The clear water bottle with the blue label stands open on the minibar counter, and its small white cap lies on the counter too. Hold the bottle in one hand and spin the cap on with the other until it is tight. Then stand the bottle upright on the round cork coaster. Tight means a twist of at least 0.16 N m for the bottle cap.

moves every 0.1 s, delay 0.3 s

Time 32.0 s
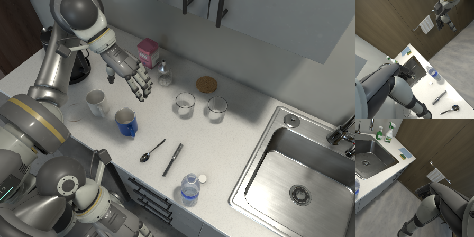C558 R476648274500600500584500446081t513490603i518589604m503590605r489590602l476588586e408620225 L468631353500600500416500554081t513510603i518411604m503411605r489410602l476412586e419631424

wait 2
Li501500500r500509501l500502501
Lm501500500r500536496l502520506
Li502500500m502500500r502554473l505545497
Lr502546457l506552474
Lr502523461l504535460
Lr501504479
Ll500501486
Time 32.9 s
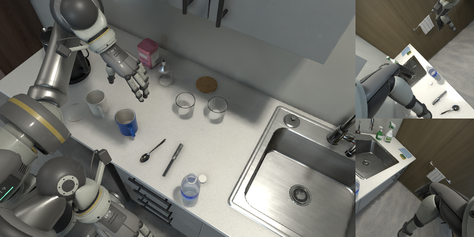C558 R476648274500600500584500446081t513490603i518589604m503590605r489590602l476588586e408620225 L468631353500600500416500554081t513510603i519411604m504411605r489444598l478432591e419631424

Li500501501r500499495l500499495
R501501501501500500500t500501500r500497500l500498501 L504503499t500497501i500506501m500504500
R503503502503499499500t500510503i500495502m500497501 L509508497500501500500t500493501i500510501m500507500
R506506504506498497500t500501501i500498501m500498500r500499500l500499500 L519516493500503500500t500490501i500511500m500510500
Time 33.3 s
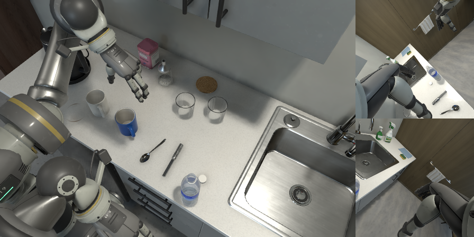C558 R476648274500600500584500446081t513490603i518589604m503590605r489590602l476588586e408620225 L468631353500600500416500554081t513511603i520411604m505411605r492467559l482468552e419631424

R508509505510497496500t500501500m500497500r500499500l500500501 L530524489500505500500t500489500m500511500
R511512508513496495500l500499501 L538529486500506500500t500489500i500506499m500511500
R514514510515495493500t500499500 L541532484500506500500t500489500m500511500
R515515511516495493500l500499500 L542534484500507500500t500494500i500505500m500505500
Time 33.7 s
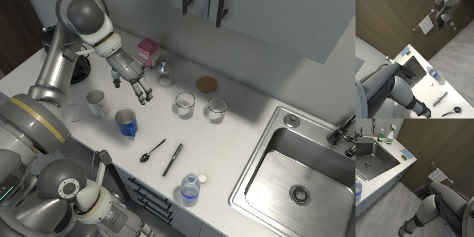C558 R477649276503600507586501448080t512494605i518586605m503587606r489588602l476586587e408623222 L474636351500600500417500556069t513503605i520423606m505419605r492466555l482467550e425633424

R514515511517495493500 L542534484500507499500t500499500i500501500m500501500
R514515511517495493500l500501499 L542534485500507499500t500490499i500506500m500504499r500500499l500500499
R514516511517495493500 L542534485500507500500t500499500i500502500m500502500r500500501l501500500
R514519511517495493500 L540535485500506500500t500493500i500504500m500504500r501500500
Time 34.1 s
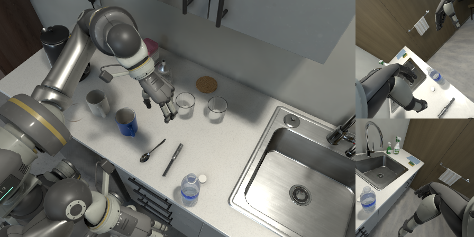C558 R483655281510595529589504455081t513492604i518586605m503586605r490587602l477584588e410634217 L491650344499600500423499564050t513492604i520428605m505429605r492466555l482467550e438639420

R515520511517495492500 L537537486500505499500t500503500i501500500m500500501r500500501l500500501
R515522511517495492500 L529541489499504499500t500502500
R515524511517495493500 L520546492i500499500m500499500
R515526512517495493500 L513551495500501500500
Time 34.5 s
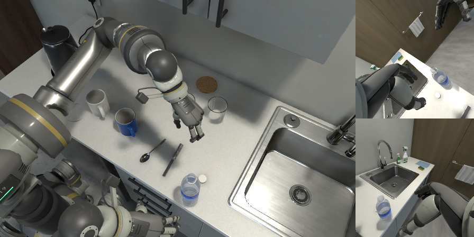C558 R490662287516583553593505463081t512492604i518586605m503586605r490587602l477583588e411648212 L509665338499600501430499571043t513487604i520432605m505432605r492466556l483467550e448639415

R515527512517495493500 L508554497
R515528512517495493500 L505556498
R515527512516495493500 L505556498
R514525511515495493500 L506554498
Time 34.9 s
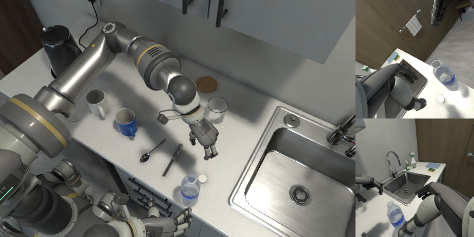C558 R496671292519567571596504471081t512492604i518586605m503586605r490587602l477583588e412661211 L517683335499600500432499573046t513490604i520431605m505432605r492466556l482467550e452642413

R513522509514496494500 L506550498
R510518507511497495500 L504541498
R506512505507498497500 L502528499
R503506502504499498500 L501514500
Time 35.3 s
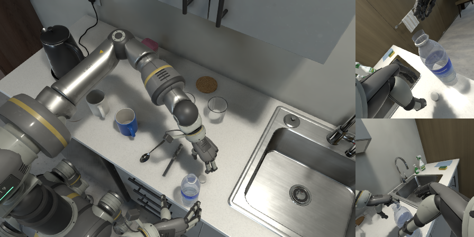C558 R503683298519544588598499480081t512492604i518586605m503586605r490587602l477583588e412682215 L520710334499600500432499573046t513490604i520431605m505431605r492466556l482467550e457647410

R501502501 L500505500
hold
hold
L501501500
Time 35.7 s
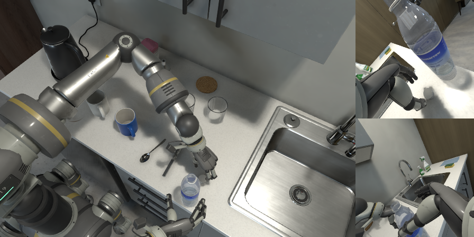C558 R505687300518534592598497482081t512492604i518586605m503586605r490587602l477583588e412686217 L521720334500600500432499573046t513490604i520431605m505431605r492466556l482467550e460647407

L501506500
L502513499
L504523499
L504529499499500499500
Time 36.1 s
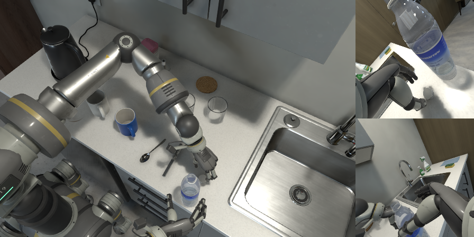C558 R505687300518534592598497482081t512492604i518586605m503586605r490587602l477583588e412686217 L521721334500600500432500573046t513490604i520431605m505431605r492466556l482467550e460647407

L503528499
L502522500
L501514500
L500507500
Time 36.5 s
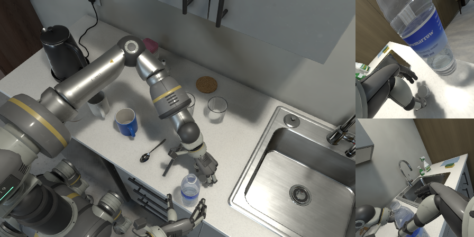C558 R505687300518534592598497482081t512492604i518586605m503586605r490587602l477583588e412686217 L522732334500600500432501573046t513490604i520431605m505431605r492466556l482467550e465647402

L500503500
hold
hold
Lt500498500i500502500m500502500
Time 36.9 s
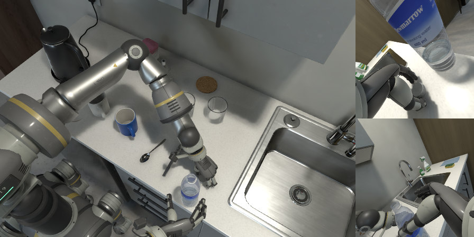C558 R505687300518534592598497482081t512492604i518586605m503586605r490587602l477583588e412686217 L523736333501600499432501574046t512490604i520431605m505432605r492466556l482467550e466647400

Lt500494500i500505500m500505500
hold
Li500505500m500505500
Li500505500m500505500
Lt500495500i500505500m500505500
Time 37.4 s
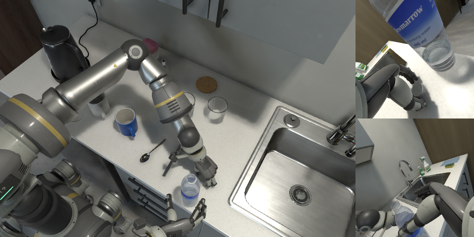C558 R505687300518534592598497482081t512492604i518586605m503586605r490587602l477583588e412686217 L523736333501600499432501574043t512489604i520434605m505434605r492466556l482467550e466647400

Li500505500m500505500
Li500505500m500505500
Lt501495500i500505500m500505500
Lt501494500i500505500m500505500
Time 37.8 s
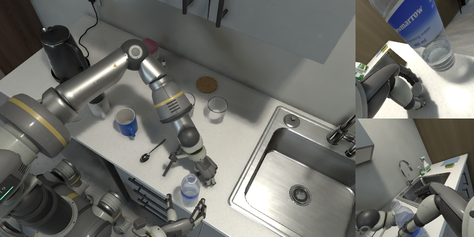C558 R505687300518534592598497482081t512492604i518586605m503586605r490587602l477583588e412686217 L522736333500600500432501574034t512488605i520441605m505441605r492466556l482467550e466647400

Li500505500m500505500
Lt501493500i500505500m500505500
Lt500496500i500505500m500505500
Lt501492499i500503499m500502499
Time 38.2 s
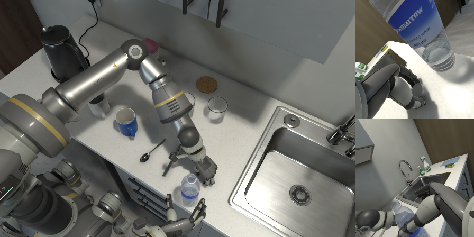C558 R505687300518534592598497482081t512492604i518586605m503586605r490587602l477583588e412686217 L522736333500600500432501574028t512487605i520446605m505446605r492466556l482467550e466647400

Lt502480495i499507497m500507496r500500498l501500498
Lt503468490i498512495m499511494
L500501501t503465488i497514494m499513493r500500497
L500495501i497516494m499515493l501500498
L500487500r500500498
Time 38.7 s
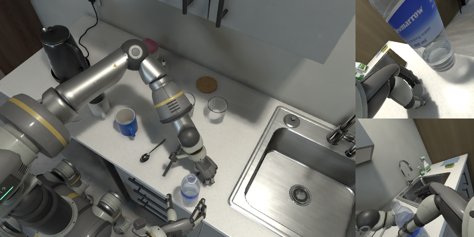C558 R505687300518534592598497482081t512492604i518586605m503586605r490587602l477583588e412686217 L523736333500600500432501574024t512485605i520449605m505449605r492466555l482467550e466647400

L500473500r500500498l500500498
L499461499i497517493r500500498l500500498
L498455498
R500501501 L498453498501499500500r500500498l500500498
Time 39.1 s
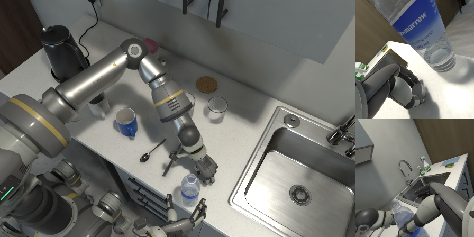C558 R505687300518534592598497482081t512492604i518586605m503586605r490587602l477583588e412686217 L523732334500600499432501573022t512483604i520448605m504449605r492466553l483467547e464646403

R501505504 L498452497
R503511510 L498451497500499501500
R506520518 L498451497500499501500r500499498l500499498
R507527525 L499451497
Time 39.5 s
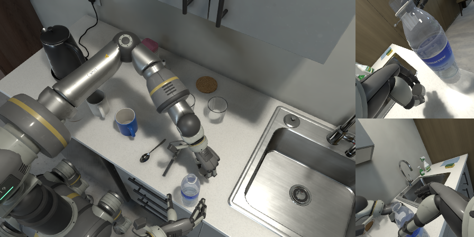C558 R505687300518534592598497482081t512492604i518586605m503586605r490587602l477583588e412686217 L522715333501600500432501573022t512483604i519448605m504449605r492467551l482467546e459645407

R508529528500500501500 L499451497500499500500
R508527527 L498452497
R506521525 L496454494500498500500r500499499l500499500
R504516521 L493458490
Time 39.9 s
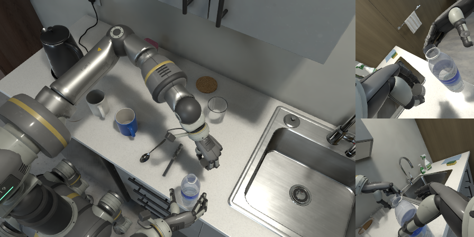C558 R507696309518534592598497482081t512492604i518586605m503586605r490587602l477583588e416693226 L521691331500600500431500572022t512483604i519448605m504449605r492466548l482466543e455638408

R503510515e504505513 L488465483501498501500
R502505509e504499507 L485474479500497501500
R501502504e502498503 L487484481500497500500t502468489r499499499
Re501500501 L491491486500498500500
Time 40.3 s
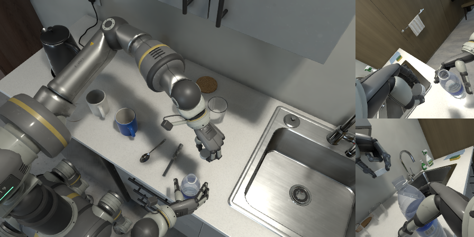C558 R510705319517534592598498482081t512492604i518586605m503586605r490587602l477583588e418697234 L519672328500600500429500570022t512483604i519448605m504449605r492465547l482465543e453628405

L495497493
hold
hold
hold
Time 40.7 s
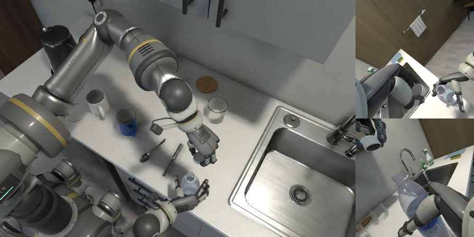C558 R510706321517534592598498482081t512492604i518586605m503586605r490587602l477583588e419697235 L514665321500600500426499568022t511483604i519448605m504449605r491464547l482465543e453622402

Rt500505501i500498500m500497500r500497500l500496502
Rt500507501i500496500m500495500r500495500l500495502
Ri500499500l500495502
Rt500499500i500504499m500495500r500495500l500496501 L500500500
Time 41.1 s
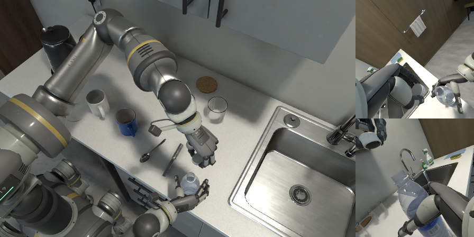C558 R510705321517534592598498482081t512492604i518586605m503586605r490587602l477583588e419697235 L514665321500600500426499568022t511483604i519448605m504449605r491464547l482465543e453622402

Rm500495500r500495500l500496501
Rm500495500r500495500l500493501
Rm500495500r500495500l500493501
Rm500495500r500495500l500494500
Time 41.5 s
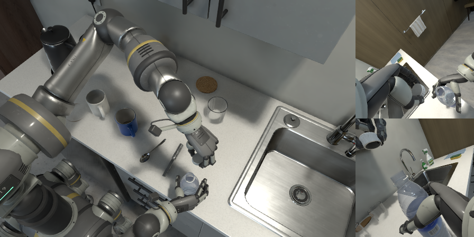C558 R510705321517534592598498482073t512497605i518583606m503581605r490581602l477577591e419697235 L514666321500600500426500568022t511483604i519448605m504449605r491464547l482465543e453622402

Rm500495500r500495500l499500500
Rm500495500r500495500l500501500
Rm500495500r500495500
Rm500495500r500495500
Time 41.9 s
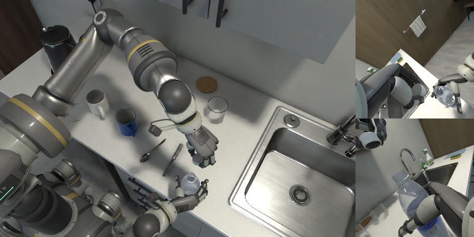C558 R510706321517534592598498482075t513494604i518587605m503575605r490575602l477570592e419697235 L514666321500600500426500568022t511483604i519448605m504449605r491464547l482465543e453622402

Rm500495500r500495500
Rm500495500r500499500
Rm500495500r500501500
Rm500495500r500501500
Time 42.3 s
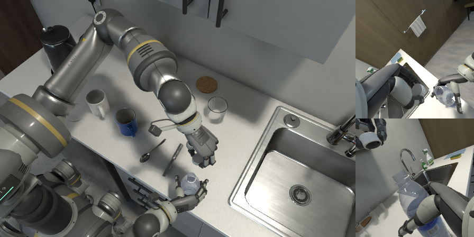C558 R510706321517534592598498482072t513494604i518587605m503568605r490569602l477572592e419697235 L514666321500600500426500568022t511483604i519448605m504449605r491464547l482465543e453622402

Rm500499500r500501500l500501500
Rt500513503i500494502m500497499
Rt501526502i500487503m500494498
Rt501535500i499483503m500491497r500498500l500499500
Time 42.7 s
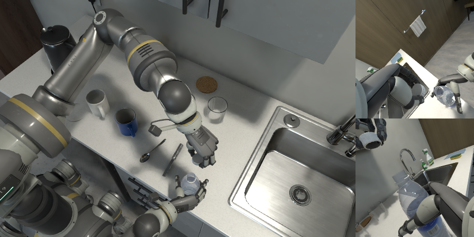C558 R510706321518534592598498482070t513493604i518587605m504564606r490570602l477571592e419697235 L514666321500600500426500568022t511483604i519448605m504449605r491464547l482465543e453622402

Rt501529500m500489497r500495499
Rt500523498i499486502m500487496r500493499l500498500
R501497500t500519498i500489501l500498501
R502492501i500491501r500496500e503492499 Li498518493m501516492
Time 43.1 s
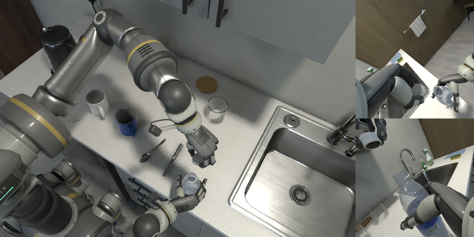C558 R510705321517534592598498482054t513506607i518581607m503565606r490570602l477572592e419697235 L514665321500600500426500568022t511483604i519448605m504449605r491464547l482465543e453622402

R504486504r500498500l500499500e507485500 L500501500
R507483509e510480504 L500503499
R509484511e511479507 L501507499
R509490509e509483508 L502512499t508467489i496515493m495515492
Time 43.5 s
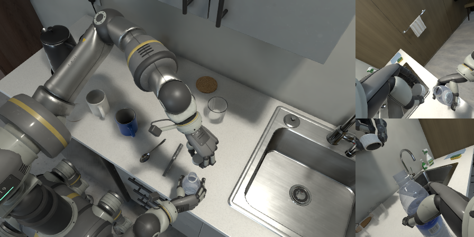C558 R511703321517534592598498482046t513510606i517575607m503563605r489568602l477571592e420694235 L514666321500600500426499568022t511483604i520449605m507449606r491464547l482465543e453622402

R506495506500501499500e506490506 L501512498t511467489m495516492
Rt499518499m501488496l500501500e502496503 L501509498499499499500
R500498501500500500500 L501505499
L500502500500500500500
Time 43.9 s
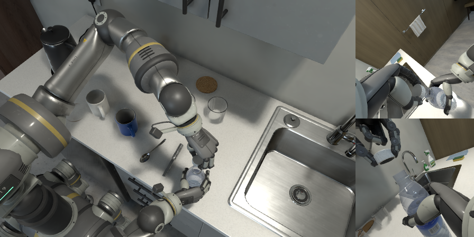C558 R514698325518534592598498482046t513510606i517575607m503563605r489568602l477571592e424687238 L514669320499600500426499568021t507483604i521451605m507448606r491464547l482465543e454623401

R500500500i501495501l500499500
hold
hold
L499500500
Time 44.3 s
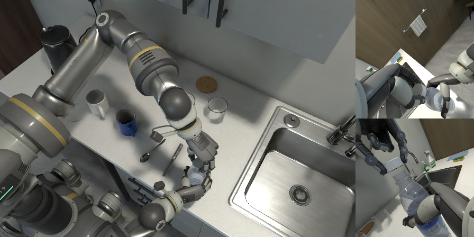C558 R515697326518534592598497482047t512510606i517575607m503563605r489568602l477572592e424686238 L514671320500600500426500567022t513484605i521450605m506450605r491464547l482465543e454623401

hold
L502502500503500503500
L505504499508500508500
L505505498509500509500
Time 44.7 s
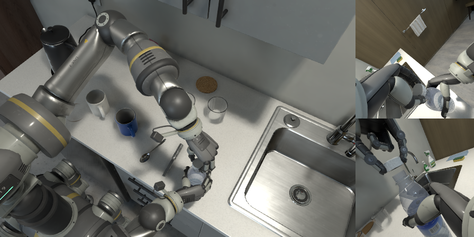C558 R515698326518534592598497482048t512509606i518578607m504563605r489568602l477571591e424686238 L514671320500600500426500567022t513484605i521450605m506450605r491464547l482465543e454623401

L502505498505500505500
L500504501
L498503503
Rt501519499i499492501m500489497r501497500 L498503503499500499500
